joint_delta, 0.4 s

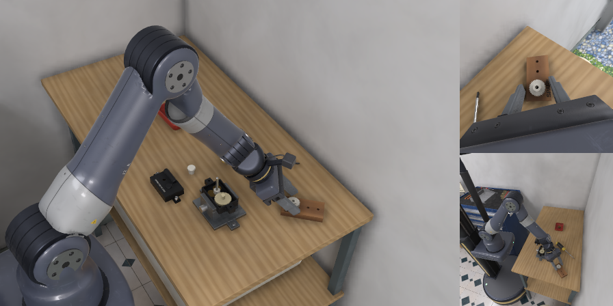R joints -3 49 95 -84 26 -63, 600 -73 32, 51 -41 -76, -62 -78 1, 51. Torso joints 455. Base. Camera -57 -607 997, 46 54 -70, 78 -62 4

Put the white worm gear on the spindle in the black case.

R500500503482499520493 B500500500
